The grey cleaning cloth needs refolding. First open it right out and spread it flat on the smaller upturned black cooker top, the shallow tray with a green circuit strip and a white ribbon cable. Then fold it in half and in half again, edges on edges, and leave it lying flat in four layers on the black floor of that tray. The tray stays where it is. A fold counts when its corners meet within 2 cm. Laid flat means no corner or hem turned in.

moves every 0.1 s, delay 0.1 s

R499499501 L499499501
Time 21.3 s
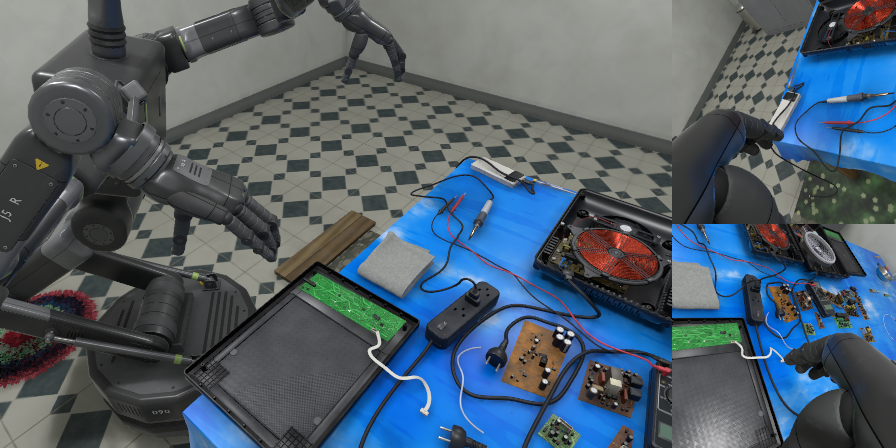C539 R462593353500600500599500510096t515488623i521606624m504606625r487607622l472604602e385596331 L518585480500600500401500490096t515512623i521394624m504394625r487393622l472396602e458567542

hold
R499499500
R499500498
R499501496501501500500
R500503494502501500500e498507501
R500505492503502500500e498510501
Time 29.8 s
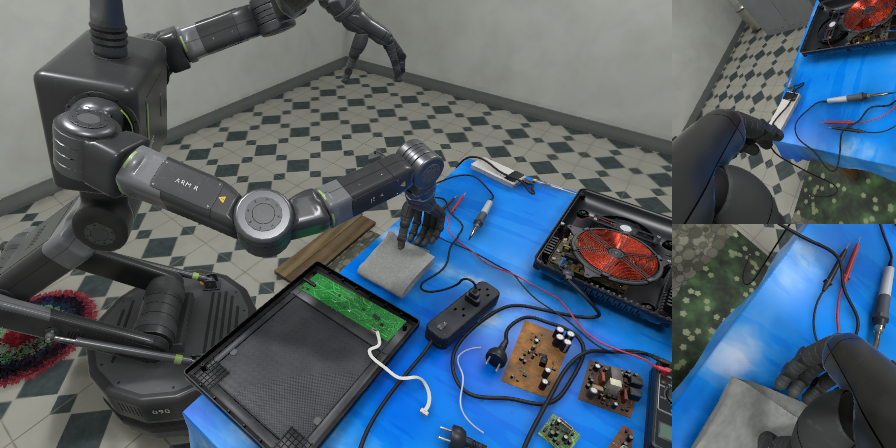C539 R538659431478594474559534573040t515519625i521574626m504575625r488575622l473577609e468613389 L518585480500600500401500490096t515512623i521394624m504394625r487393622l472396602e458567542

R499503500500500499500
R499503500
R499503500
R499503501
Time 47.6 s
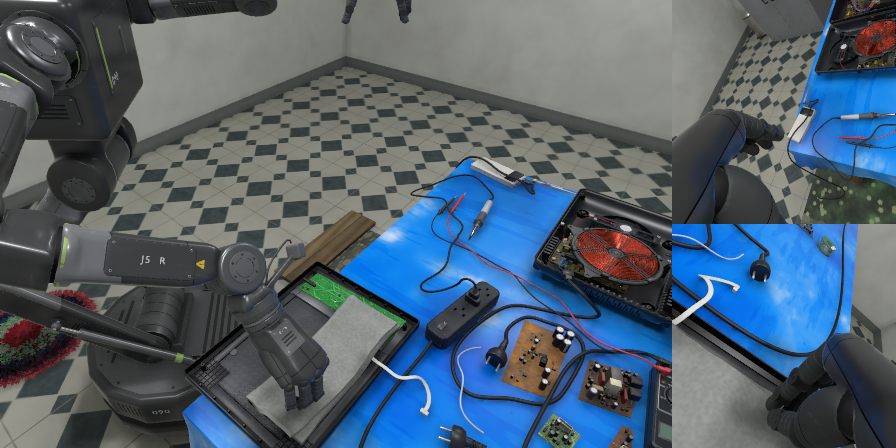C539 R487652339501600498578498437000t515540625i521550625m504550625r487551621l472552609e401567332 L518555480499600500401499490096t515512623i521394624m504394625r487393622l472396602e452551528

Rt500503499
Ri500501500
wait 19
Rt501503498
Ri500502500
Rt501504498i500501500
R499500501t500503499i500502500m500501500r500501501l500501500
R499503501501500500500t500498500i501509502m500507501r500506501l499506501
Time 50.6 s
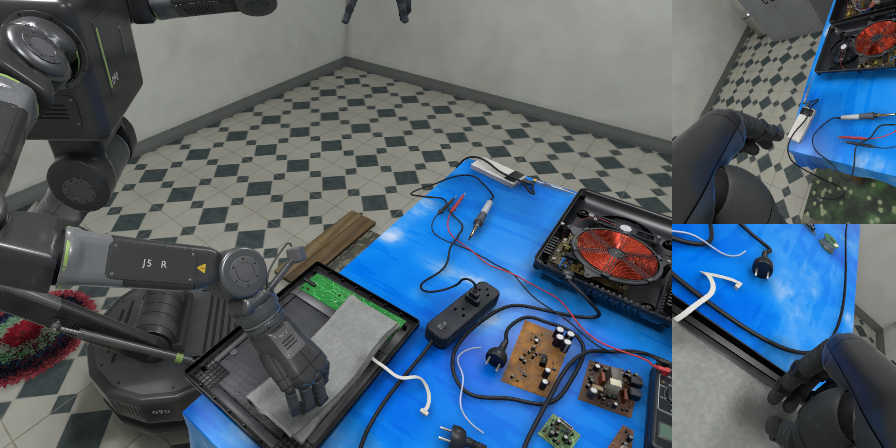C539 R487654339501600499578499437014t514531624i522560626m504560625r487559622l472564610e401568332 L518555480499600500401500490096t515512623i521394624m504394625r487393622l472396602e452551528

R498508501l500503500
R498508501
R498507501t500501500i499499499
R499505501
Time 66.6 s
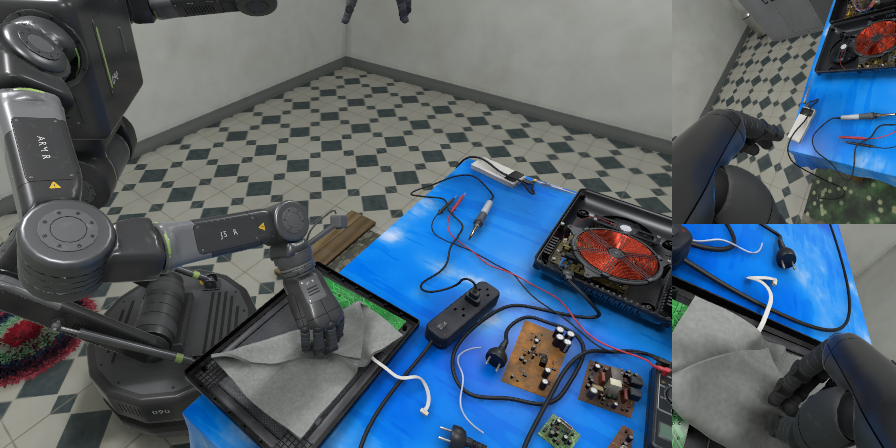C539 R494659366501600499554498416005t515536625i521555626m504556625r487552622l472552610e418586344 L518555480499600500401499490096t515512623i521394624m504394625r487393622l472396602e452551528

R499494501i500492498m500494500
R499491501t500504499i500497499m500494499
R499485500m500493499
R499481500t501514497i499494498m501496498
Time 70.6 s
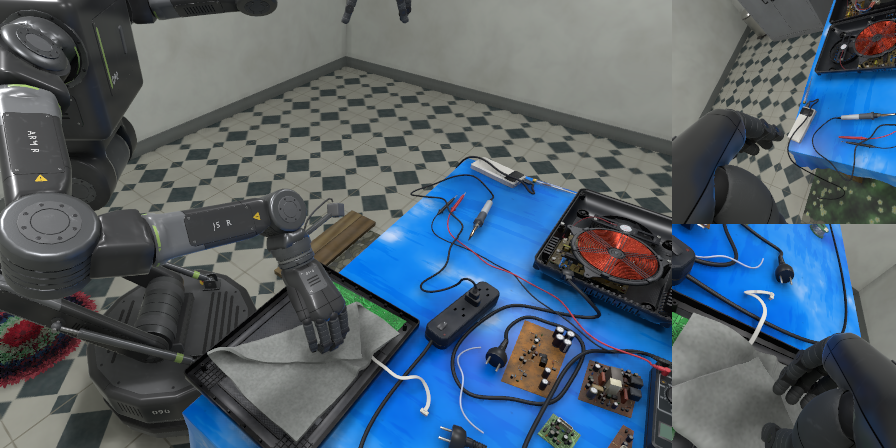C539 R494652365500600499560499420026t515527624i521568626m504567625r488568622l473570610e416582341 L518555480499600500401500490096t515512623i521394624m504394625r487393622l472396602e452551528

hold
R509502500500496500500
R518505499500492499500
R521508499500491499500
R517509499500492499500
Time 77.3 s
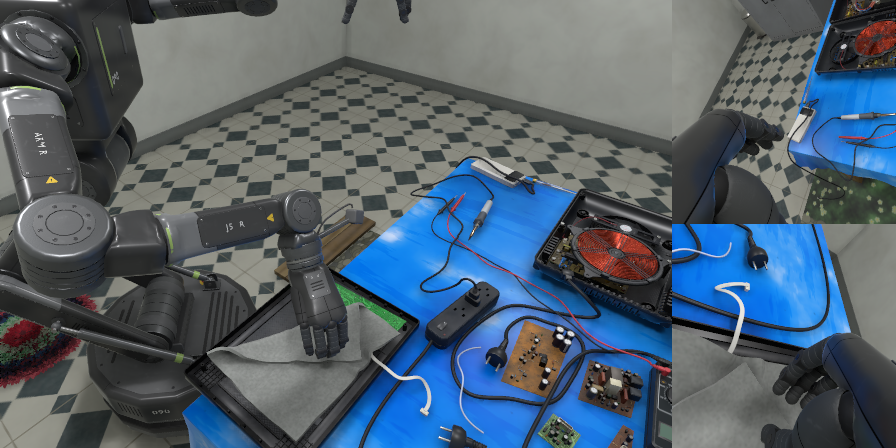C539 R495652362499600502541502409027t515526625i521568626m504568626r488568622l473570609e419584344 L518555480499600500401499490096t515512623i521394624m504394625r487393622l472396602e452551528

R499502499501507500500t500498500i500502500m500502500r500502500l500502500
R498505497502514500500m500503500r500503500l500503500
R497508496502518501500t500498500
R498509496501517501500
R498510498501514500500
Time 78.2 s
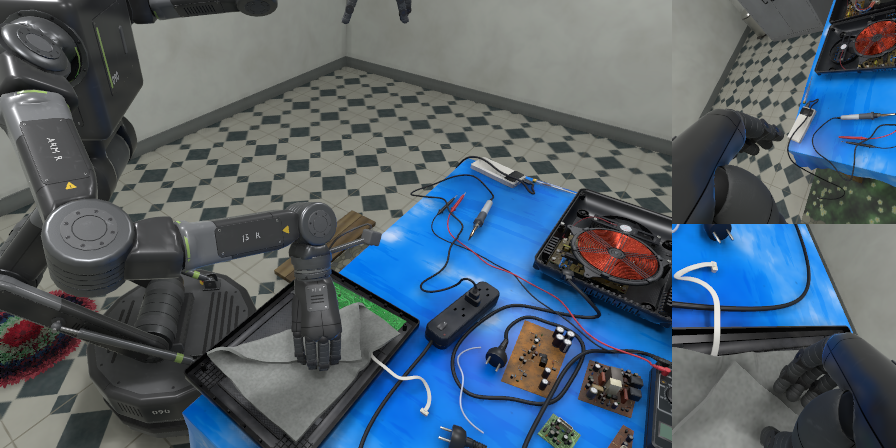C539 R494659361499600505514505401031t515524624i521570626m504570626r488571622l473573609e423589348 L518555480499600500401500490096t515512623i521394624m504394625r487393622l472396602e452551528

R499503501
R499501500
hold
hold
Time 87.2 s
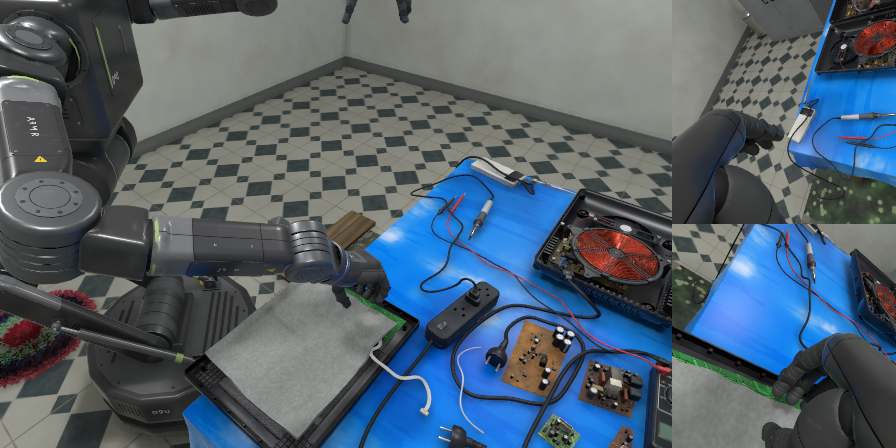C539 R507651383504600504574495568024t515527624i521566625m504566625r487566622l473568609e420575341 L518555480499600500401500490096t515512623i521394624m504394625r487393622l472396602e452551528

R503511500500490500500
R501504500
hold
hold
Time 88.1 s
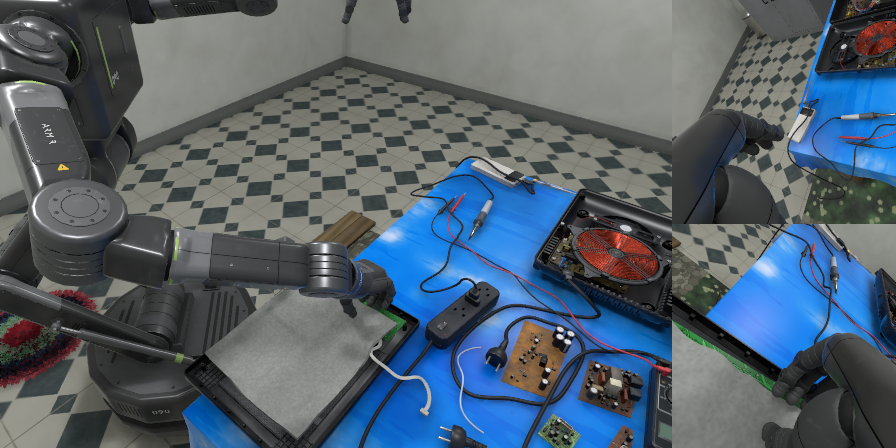C539 R509656382503600504563494577024t515527624i521566625m504566625r487566622l473568609e424580345 L518555480499600500401500490096t515512623i521394624m504394625r487393622l472396602e452551528

R499505501
R499504501
R499504501
hold
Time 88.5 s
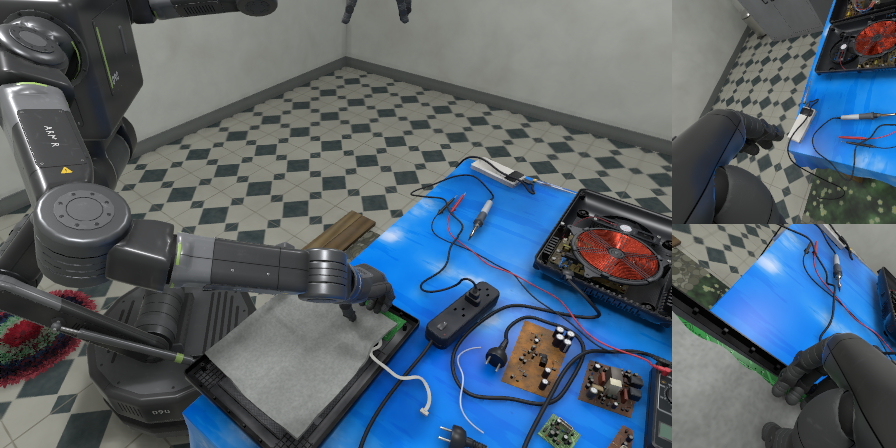C539 R509659382504600504563494577024t515527624i521566625m504566625r487566622l473568609e424581346 L518555480499600500401500490096t515512623i521394624m504394625r487393622l472396602e452551528

hold
hold
Rt500505500i500496500m500496500r500494500l500495500
hold
Ri500496500m500496500r500494500l500494500
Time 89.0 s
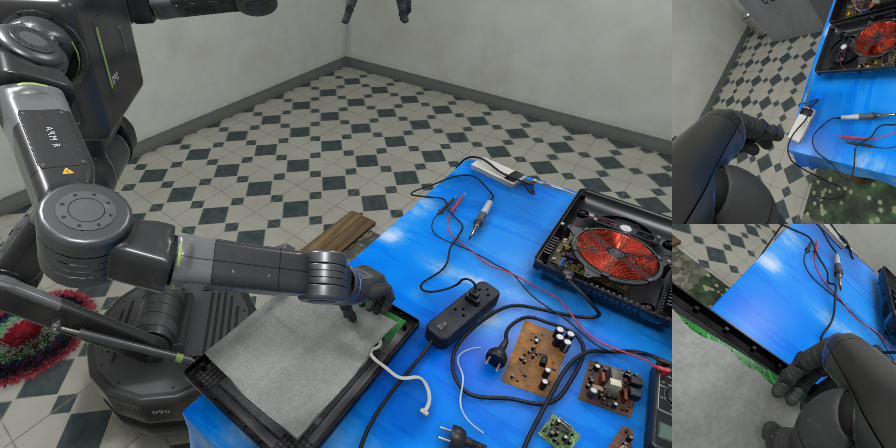C539 R509659382504600504563494577020t515529624i521564625m504565625r487564622l472566610e424582346 L518555480499600500401500490096t515512623i521394624m504394625r487393622l472396602e452551528

Rt500504500i500495500m500496500r500494500l500494500
Rt500504500m500496500r500494500l500494500
Rt500504500i500495500m500496500r500494500l500494500
Rt500505500i500495500m500496500r500494500l500494500
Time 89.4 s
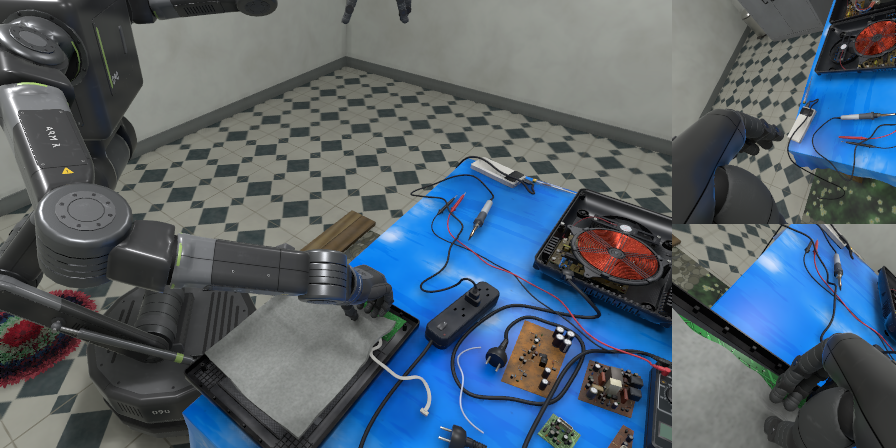C539 R509659382504600504563494577010t515534625i521559625m504559625r487556622l472558610e424582346 L518555480499600500401500490096t515512623i521394624m504394625r487393622l472396602e452551528

Rt500505500i500495500m500496500r500494500l500494500
Rt500506500i500494500m500495500r500494500l500494500
Rt500507499i500494499m500495500l501495500
Rt500507500i500493499m500495500
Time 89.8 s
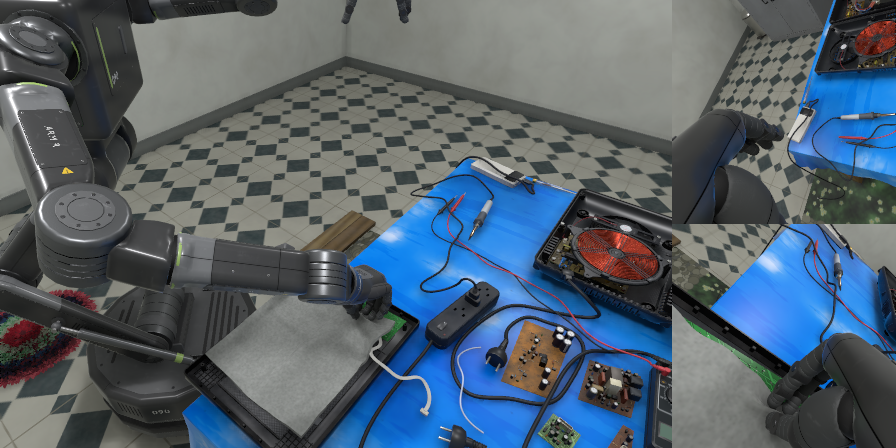C539 R509659382504600504563494577002t515538625i521554626m504555625r487549622l472551610e424582346 L518555480499600500401500490096t515512623i521394624m504394625r487393622l472396602e452551528

Rt500507499i500493498m500495500
Rt500503499m500494500
Rt500508497i499495498m500498499
Rt501515495i498492497m501497498
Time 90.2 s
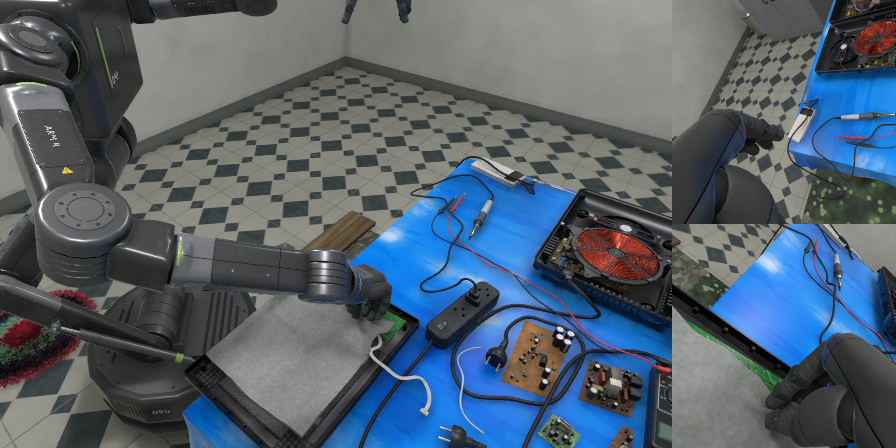C539 R509659382504600504563494577000t515537626i522552626m503550626r487548622l473549610e424582346 L518555480499600500401500490096t515512623i521394624m504394625r487393622l472396602e452551528

Rt502522492i498489496m501497497
Rt502523491i499487495m501495497
R499499501t502523492i499487495
R499497501t502522492
R499494501
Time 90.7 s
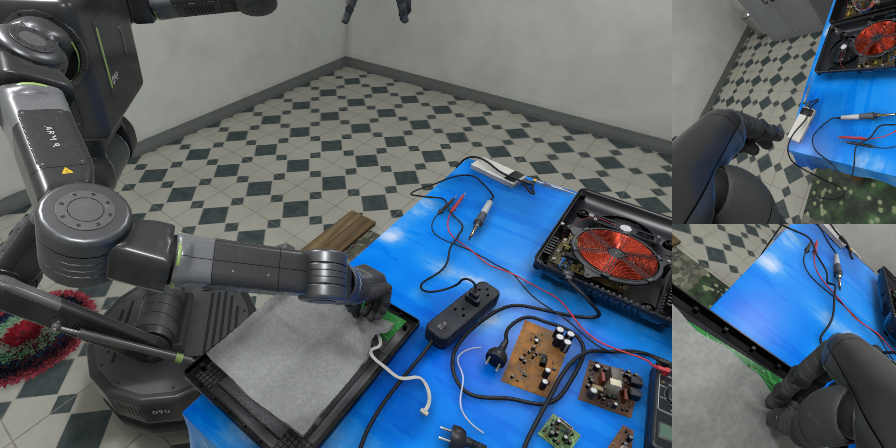C539 R509659382504600504563494577000t515540625i522553626m504551626r487548622l473549610e424582346 L518555480499600500401500490096t515512623i521394624m504394625r487393622l472396602e452551528

R499489501
R499482501
R499481501
hold
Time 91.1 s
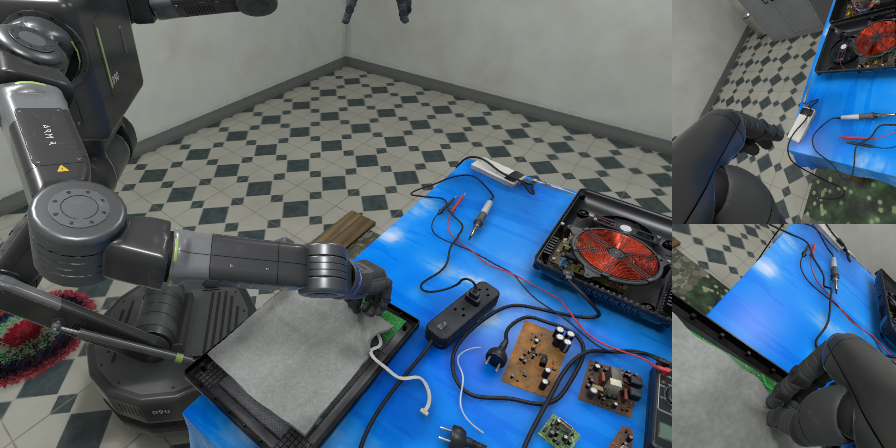C539 R509655382504600504563494577000t515540625i522553626m504551626r487548622l473549610e424580345 L518555480499600500401499490096t515512623i521394624m504394625r487393622l472396602e452551528

R499495500
hold
hold
hold
hold
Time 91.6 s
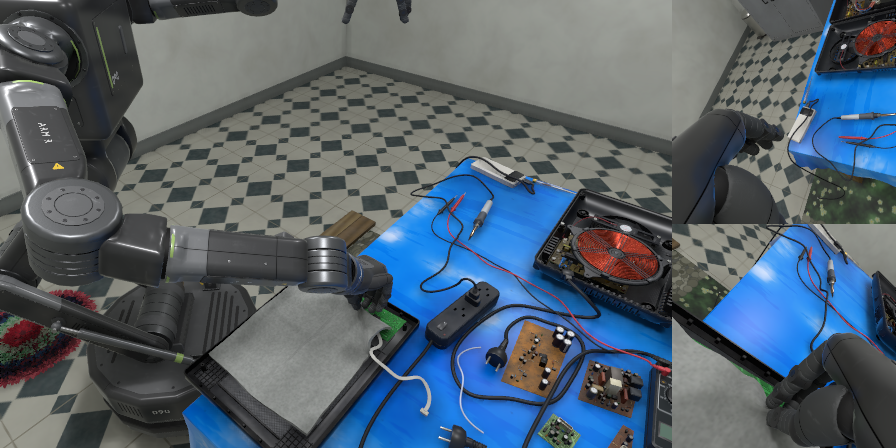C539 R509653382504600504563494577000t515540625i522553626m504551626r487548622l473549610e423579344 L518555480499600500401499490096t515512623i521394624m504394625r487393622l472396602e452551528

R492486493
R485474484501500499500e484482485
R478467475502500498500
R475472472504500497500
R473479469504500497500
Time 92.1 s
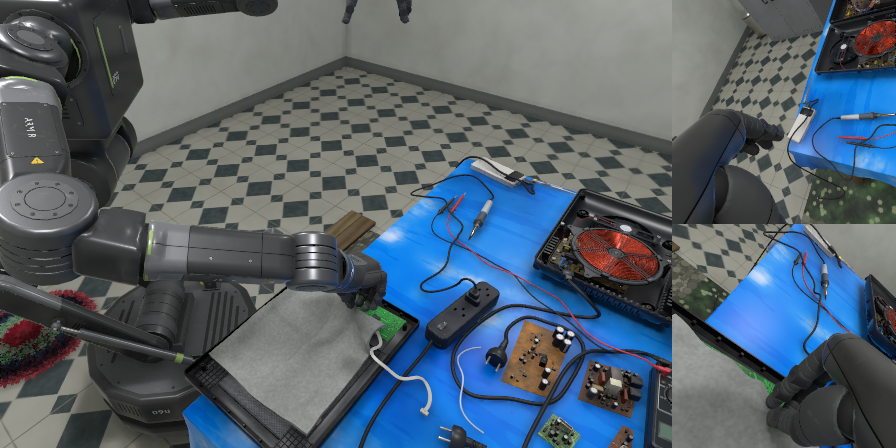C539 R505646377505600505563493577000t515540625i522553626m504551626r487548622l473549610e418574340 L518555480499600500401499490096t515512623i521394624m504394625r487393622l472396602e452551528

R472485467505500496500
R471492466505499496500
R471498466505500496500
R472505467505500496500
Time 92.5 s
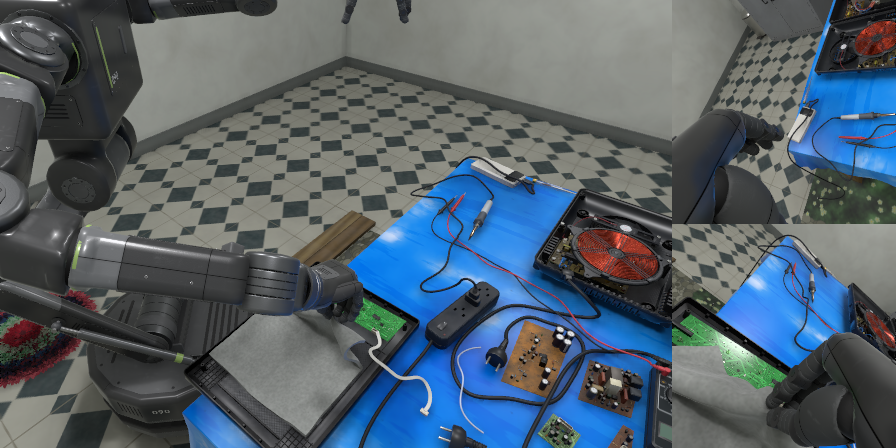C539 R495640365510599511562485577000t515540625i522553626m504551626r487548622l473549610e405568333 L518555480499600500401499490096t515512623i521394624m504394625r487393622l472396602e452551528

R472510467505500497500
R473515468505500496500
R475517471504500496500
R480518478503500497500
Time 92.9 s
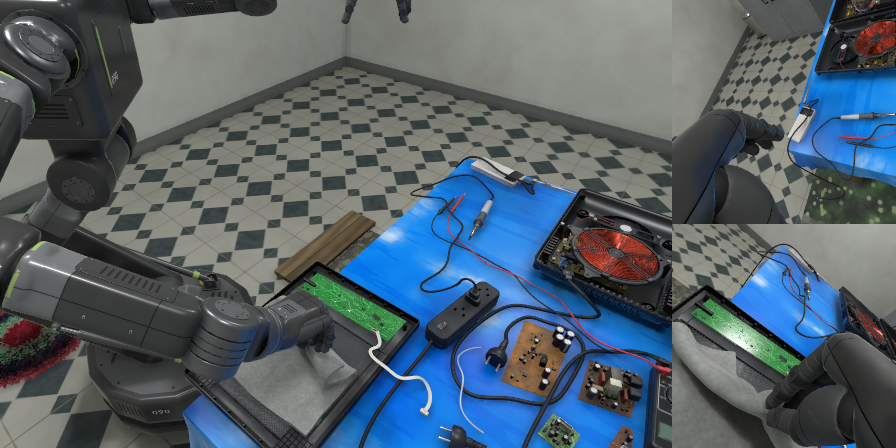C539 R485644353515597518562477575000t515540625i522553626m504551626r487548622l473549610e399564331 L518555480499600500401500490096t515512623i521394624m504394625r487393622l472396602e452551528

R486516485502499498500
R489515489502499499500
R489517489502500499500
R490515490
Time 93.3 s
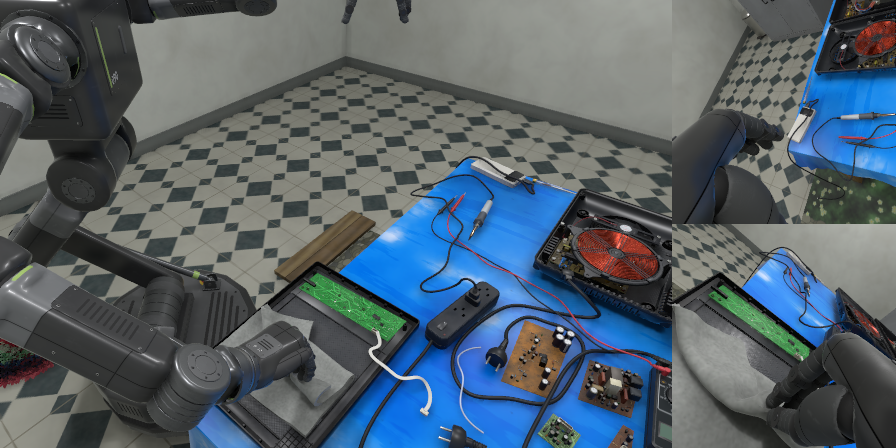C539 R479650345518596522560472575000t515541625i522553626m504551626r487548622l473549610e397567331 L518555480499600500401500490096t515512623i521394624m504394625r487393622l472396602e452551528

hold
hold
hold
hold
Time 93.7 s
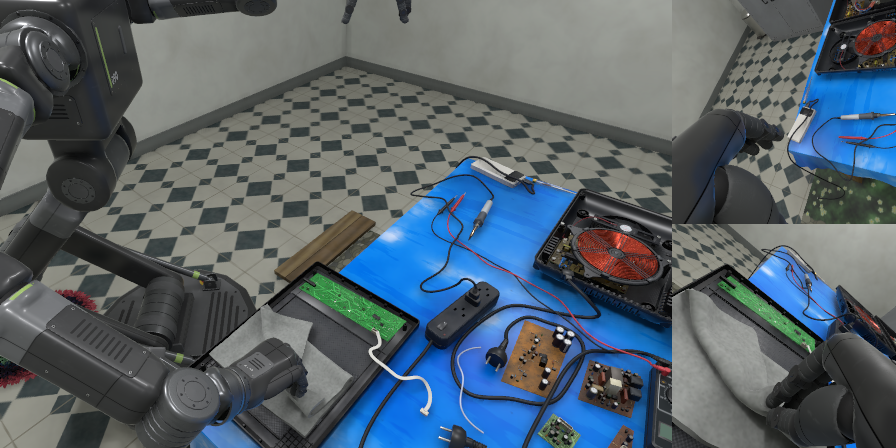C539 R476655343518596523560471574000t515541625i522553626m504551626r487548622l473549610e396571332 L518555480499600500401500490096t515512623i521394624m504394625r487393622l472396602e452551528

hold
hold
R504487507498500501500e496497499
R510475513497500502500
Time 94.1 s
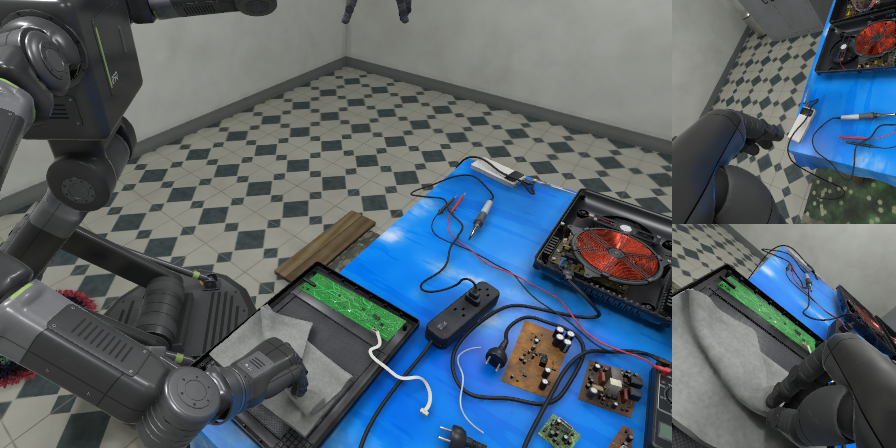C539 R477655343518596522560471574000t515541625i522553626m504551626r487548622l473549610e396571332 L518555480499600500401500490096t515512623i521394624m504394625r487393622l472396602e452551528

R515467519495500503500
R518468522495500504500
R520473526494500505500
R522480528494500505500
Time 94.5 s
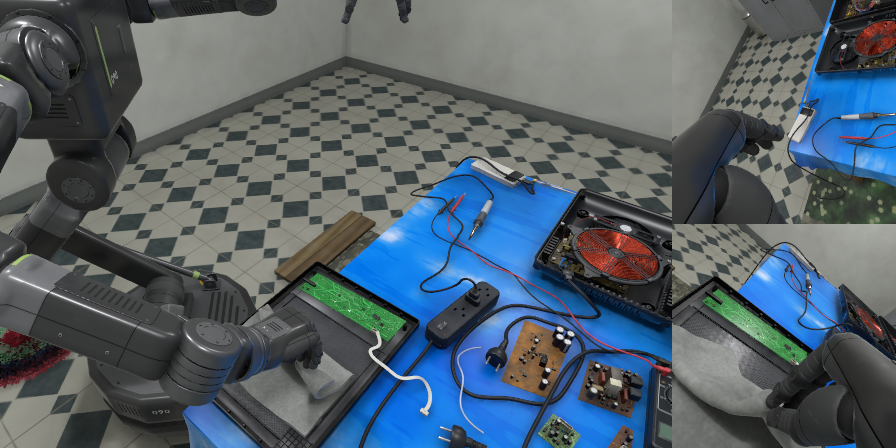C539 R482644350514598517562478576000t515541625i522553626m504551626r487547622l473549610e396566331 L518555480500600500401500490096t515512623i521394624m504394625r487393622l472396602e451551528

R522488528495500504500
R521494526496500503500
R513498517497500502500
R506499508
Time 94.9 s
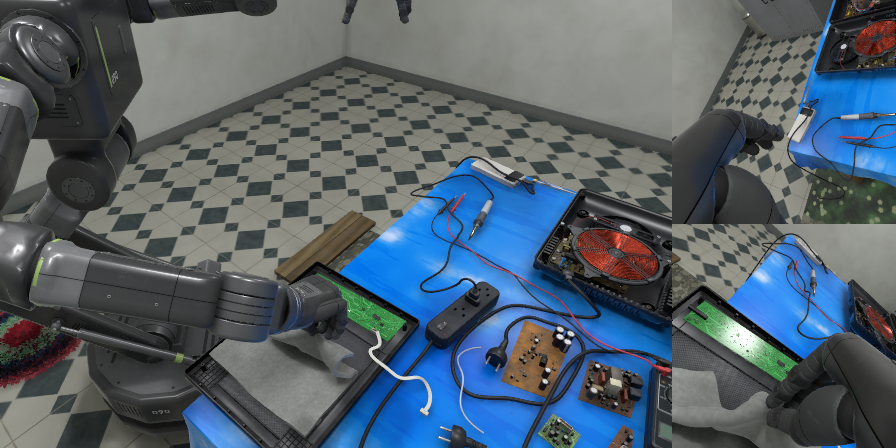C539 R491640359508599510562487577000t515541625i522553626m504551626r487547622l473549610e400570332 L518555480499600500401499490096t515512623i521394624m504394625r487393622l472396602e451551528

hold
R499498501
hold
hold
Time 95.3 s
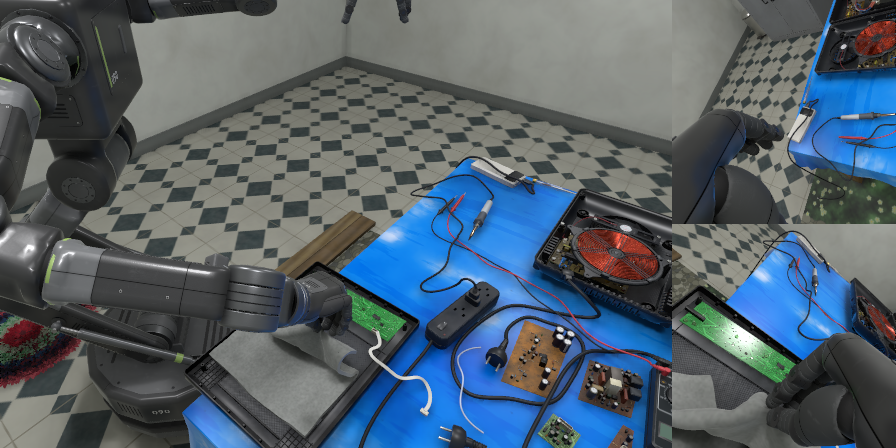C539 R491640360508599509562488577000t515541625i522553626m504551626r487547622l473549610e401572333 L518555480500600500401500490096t515512623i521394624m504394625r487393622l472396602e451551528

hold
hold
hold
hold
hold
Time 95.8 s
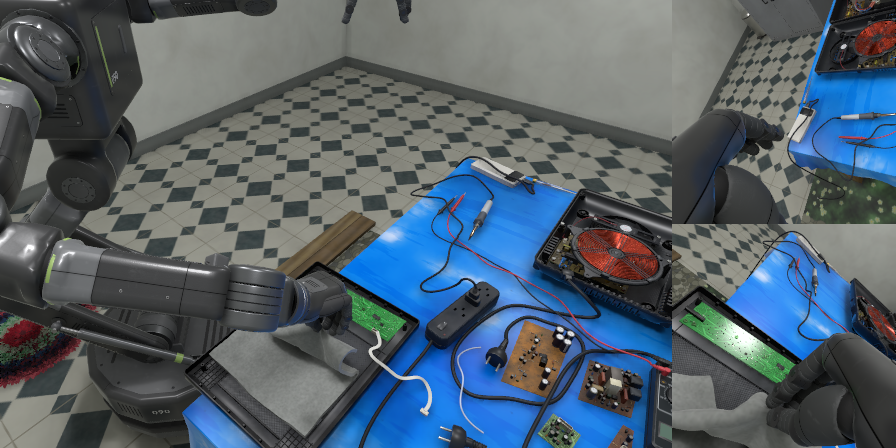C539 R492640360508599509562488577000t515541625i522553626m504551626r487547622l473549610e401572333 L518555480499600500401500490096t515512623i521394624m504394625r487393622l472396602e451551528

hold
R492504493502500499500
R486510486504500497500
R482516480505500496500
R484518481505500496500
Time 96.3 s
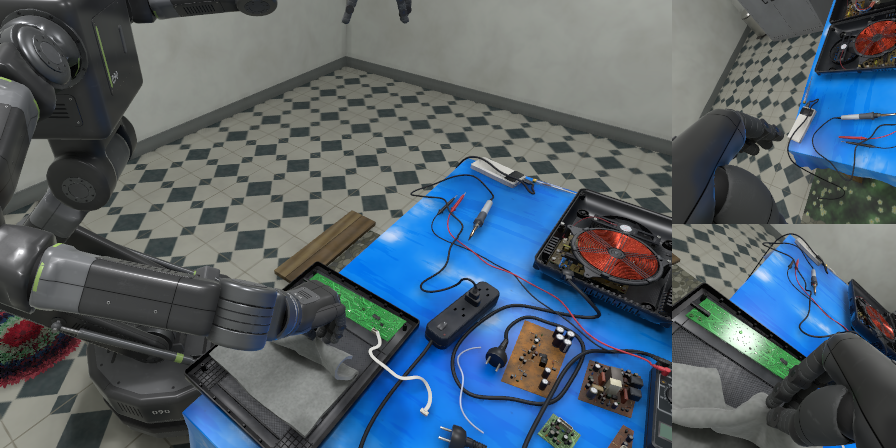C539 R488643357510599513562484577000t515541625i522553626m504551626r487547622l473549610e400571332 L518555480499600500401499490096t515512623i521394624m504394625r487393622l472396602e451551528

R484519482504500496500
R485519483504500496500
R485517485504500497500
R486514485504500497500
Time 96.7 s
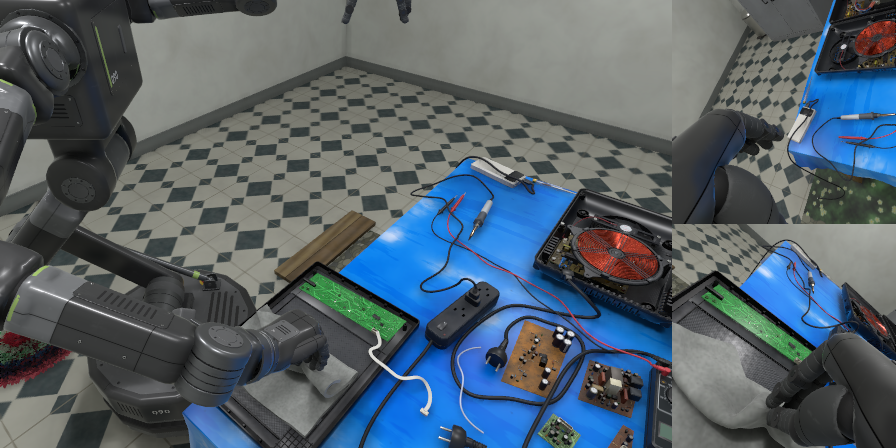C539 R483650350515597518561476575000t515541625i522553626m504551626r487547622l473549610e397572332 L518555480499600500401500490096t515512623i521394624m504394625r487393622l472396602e451551528

R487511486503500498500e494513502
R489507488502500498500e493513502
R492504493
hold
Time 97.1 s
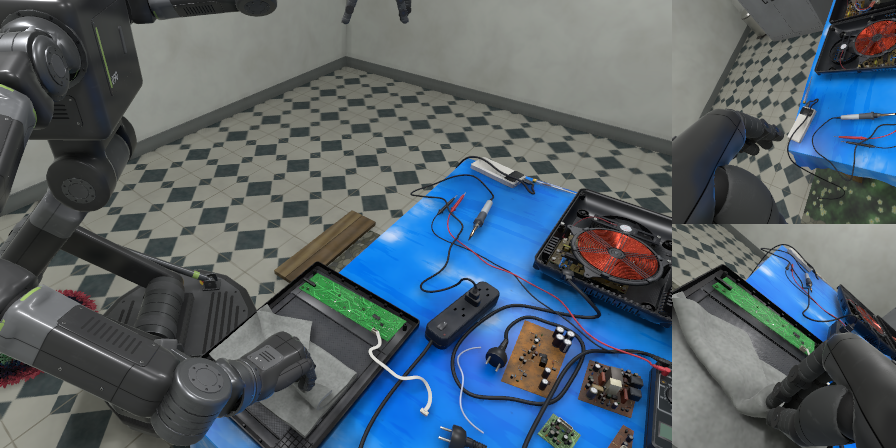C539 R479655345518596522561471574000t515541625i522553626m504551626r487547622l473549610e395577333 L518555480499600500401499490096t515512623i521394624m504394625r487393622l472396602e452551528

hold
hold
R498498500500500499500t502520492i498487495m500495497
R497499499t501512495i499494497m500501498r500505500l499504500
R497498497t500495499i499507500m500511500r500513500l498513501e497506501
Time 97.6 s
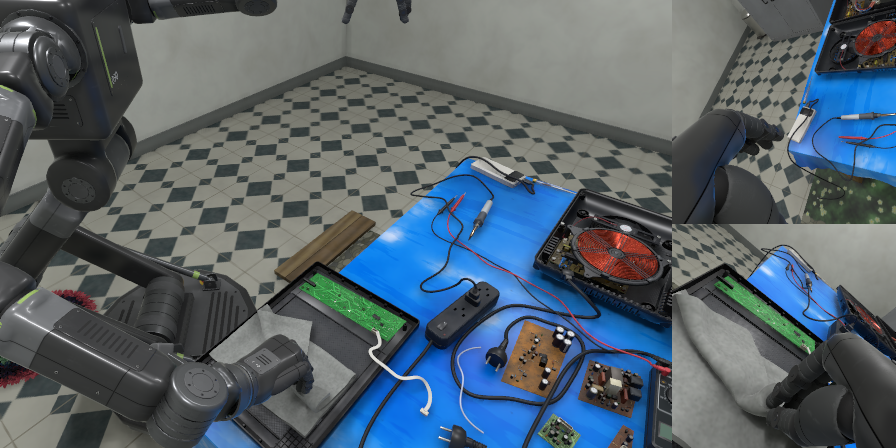C539 R478655344519596522560471574000t515541625i522553627m504552626r487548622l473549610e394577333 L518555480499600500401499490096t515512623i521394624m504394625r487393622l472396602e452551528

R496498497t500483500i499514500m500517501r499520500l499520500
R496497496t500481500i499516499m500516500r500515500l500518500
R495497496r501509499l501511499
R496496496i500505499r501506500l501506499e498504500
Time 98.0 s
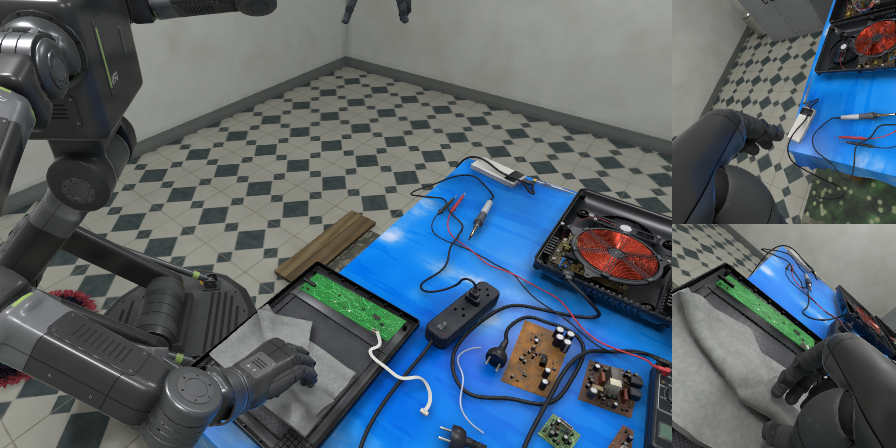C539 R477655342519596522560471574027t515526625i521568626m504569625r487566622l472569610e393578333 L518555480499600500401499490096t515512623i521394624m504394625r487393622l472396602e452551528

R495494497t500499500m500501500e495504500
R497486500497500503500e496491497
R500477503493500506500e500475494
R505472509489501509500e504465493
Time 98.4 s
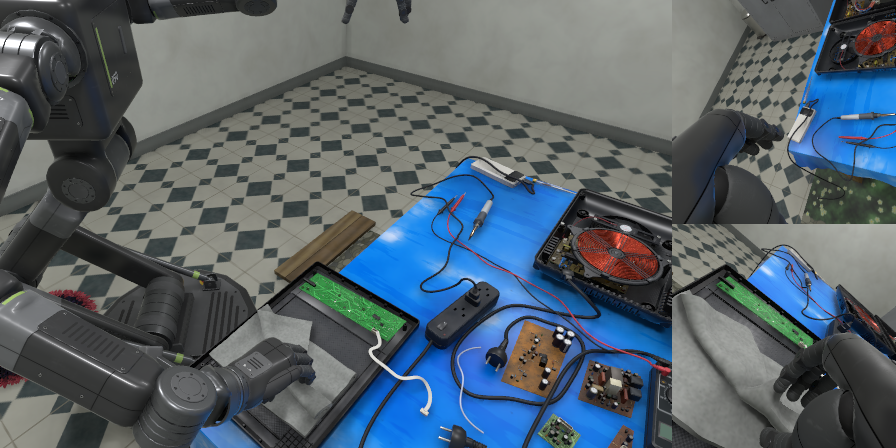C539 R476652341517596521561473575032t515523624i521570625m504571625r487571622l472573609e391577332 L518555480499600500401500490096t515512623i521394624m504394625r487393622l472396602e452551528

R508474517488503510500
R514481528488506512500
R520489536488509512500
R524494542488511512500
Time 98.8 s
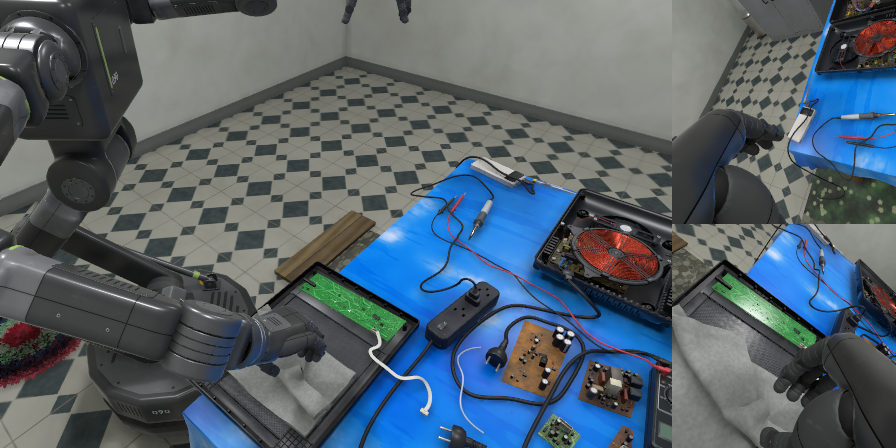C539 R480644348503600505567494574032t515523624i521570625m504571625r487571622l472573609e393566330 L518555480499600500401500490096t515512623i521394624m504394625r487393622l472396602e452551528

R524496541488512511500
R516497530491515508500
R508499518494519505500
R500501508497521502500
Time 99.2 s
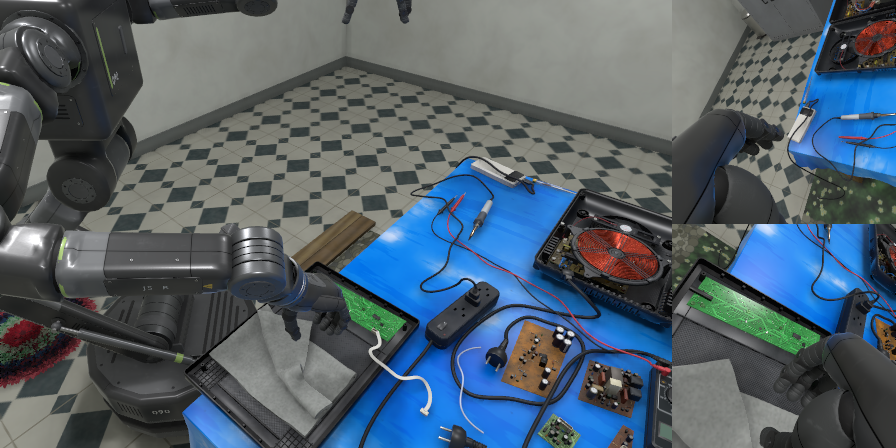C539 R487643361490599493578513562032t515523624i521570625m504571625r487571622l472573609e400576333 L518555480499600500401499490096t515512623i521394624m504394625r487393622l472396602e452551528

R497502506499521501500
R496503505500521501500
R496504504500521501500
R496504503500522501500
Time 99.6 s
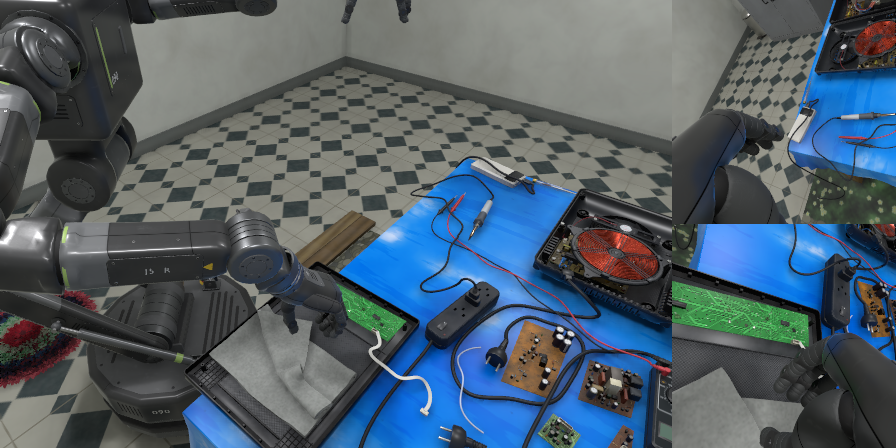C539 R486644363485599494591516538032t515523624i521570625m504571625r487571622l472573609e400574333 L518555480500600500401500490096t515512623i521394624m504394625r487393622l472396602e452551528

R495504502499522500500
R491507500499521498500
R487510497500520495500
R484512494500520493500
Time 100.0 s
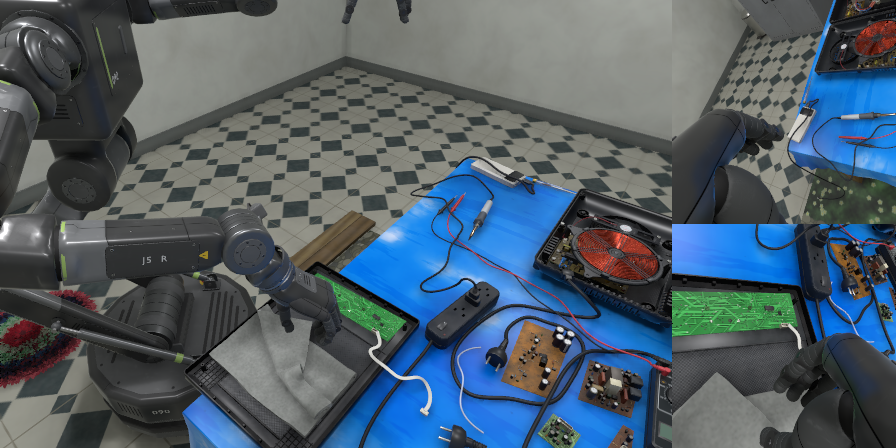C539 R484647363485599498598515512032t515523624i521570625m504571625r487571622l472573609e398573333 L518555480499600500401499490096t515512623i521394624m504394625r487393622l472396602e452551528

R484512494501518492500
R489508496501512495500
R494503499
R499499501500502499500
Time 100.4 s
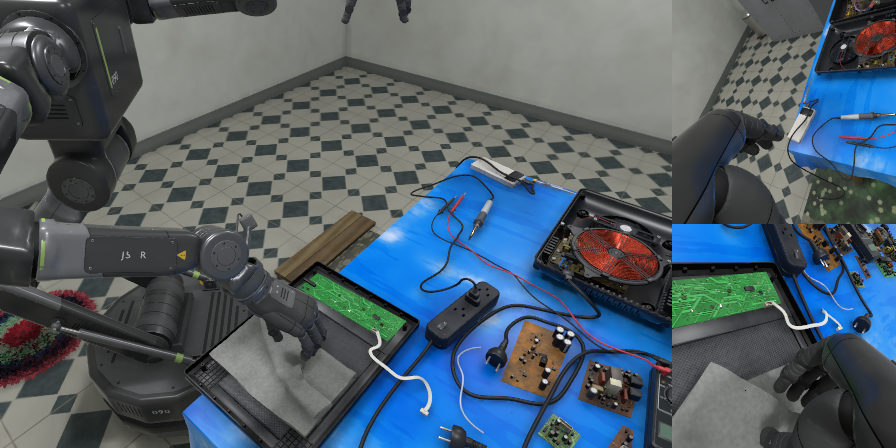C539 R480651361493600501599507492032t515523624i521570625m504571625r487571622l472573609e395568331 L518555480499600500401500490096t515512623i521394624m504394625r487393622l472396602e452551528

R499499501
hold
hold
Rt500499500i500502501m500499500
Rt500492501i499511502m500492496r500495497l500499500
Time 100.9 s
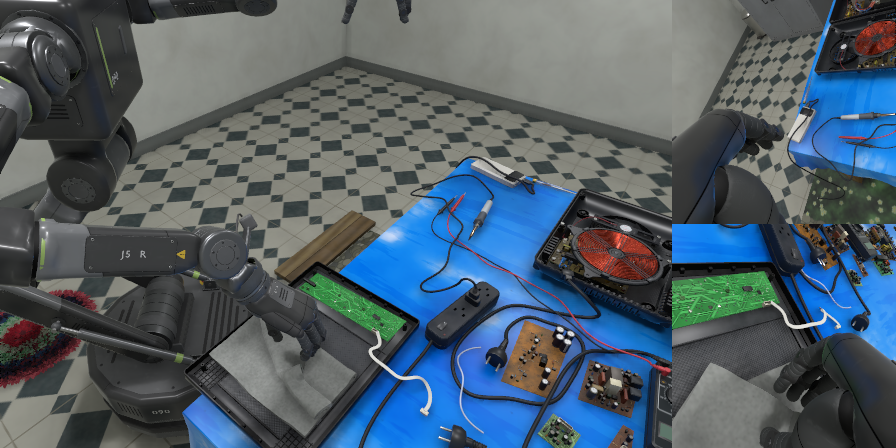C539 R480652361494600501599506491032t515523624i521570625m504571625r487571622l472573609e395567331 L518555480499600500401499490096t515512623i521394624m504394625r487393622l472396602e452551528

Rt500479502i497522502m501476477r501478485l503486496
Rt500470499i495526499m502476462r502471467l507468479
Rt501473497i496524496m501485461r502476454l506468461
Rm501495473r502491461l504483460
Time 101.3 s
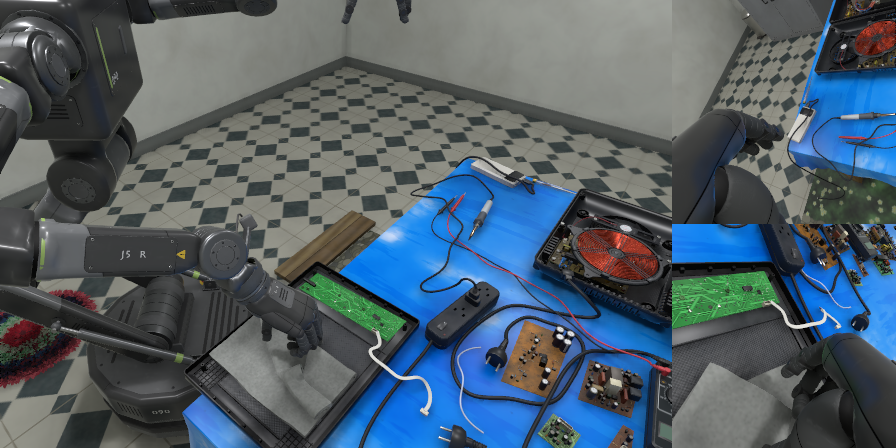C539 R480652361494600501599506491056t515499626i517595627m505545594r489544597l477548597e395567331 L518555480499600500401500490096t515512623i521394624m504394625r487393622l472396602e452551528

Ri499507498m501498490r501498481
Rm500499494l500500491
Rm500500497r500500498l500500498
R499499502499502500500t500510501i500495501r500501497l500500496
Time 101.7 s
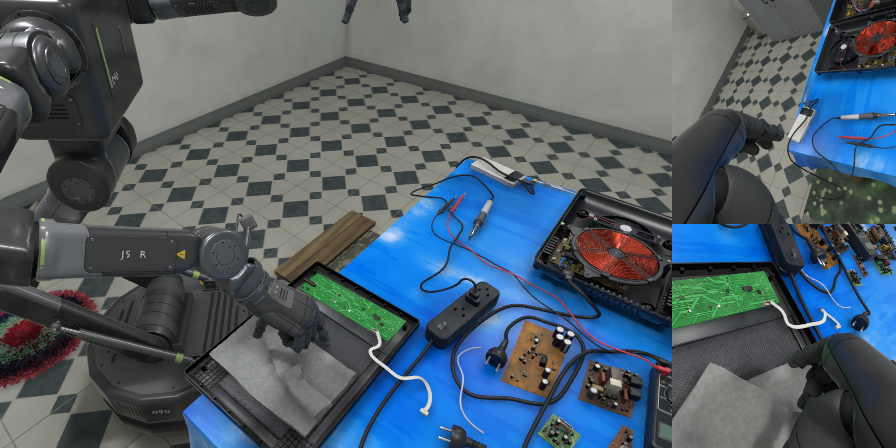C539 R480652361494600501599506491071t515488623i515606624m506543576r490539569l479539564e395567331 L518555480499600500401500490096t515512623i521394624m504394625r487393622l472396602e452551528

R499499506498505500500t500516502i500489502
R500499509497508500500t500515501i500489501
R500498511496510500500t499512500i499488500
R500498511496511499500t499511500i499488500
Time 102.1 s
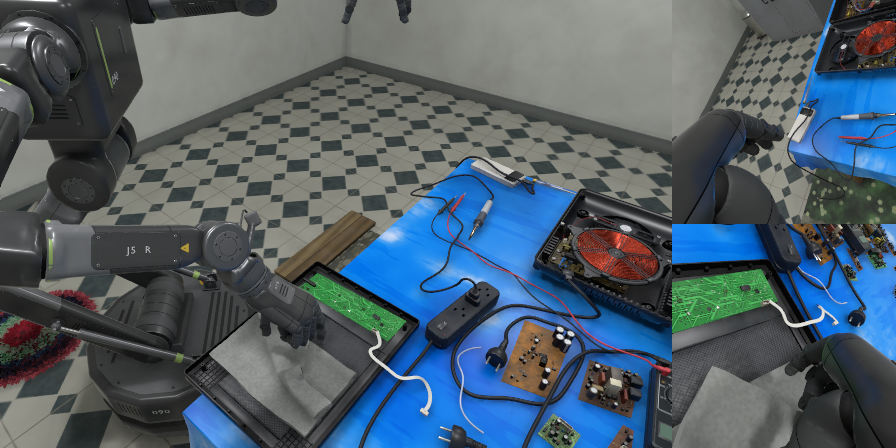C539 R480652362493600499599506486053t516502625i516595626m506543574r490540566l479539560e395570331 L518555480499600500401500490096t515512623i521394624m504394625r487393622l472396602e452551528

R500498511496511499500t500513500i500488500
R500499510496510499500t500512500i500488500
R500499510496510500500t500510500i500488500
R499499511496510500500t500508500i500488500
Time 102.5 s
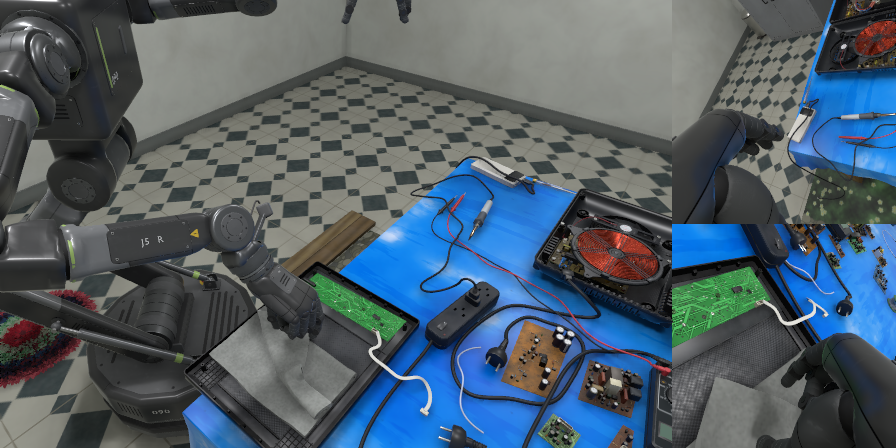C539 R480652366494600495595504470028t515518625i515579625m506543574r490540566l479539560e396578333 L518555480499600500401500490096t515512623i521394624m504394625r487393622l472396602e452551528

R499499511496510500500t500509500i500488500
R499499511496510499500t500508500i500494500
R500499510497510499500t500504500i500495500
R500500510497510500500t500501499i500497499
